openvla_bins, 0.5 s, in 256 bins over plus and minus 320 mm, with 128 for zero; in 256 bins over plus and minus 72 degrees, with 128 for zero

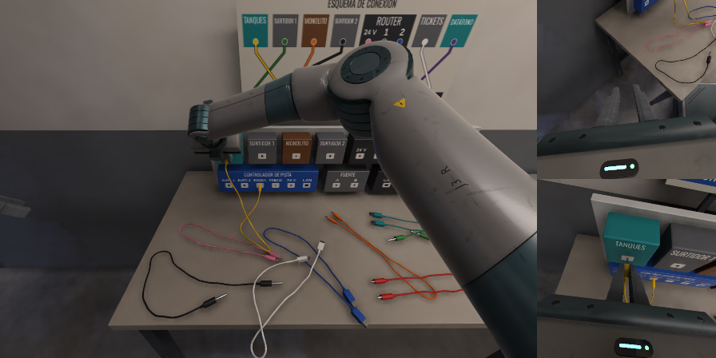R -141 -68 751, 0 21 98, 100 -1 0, 11. L -555 65 495, 33 39 86, 82 33 -46, 30. Base. Head 0 36. Camera 589, 0 -81 -59

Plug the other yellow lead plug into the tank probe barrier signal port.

128 128 129 127 128 128 0 128 128 128 128 128 128 59 128 128 128 128 128
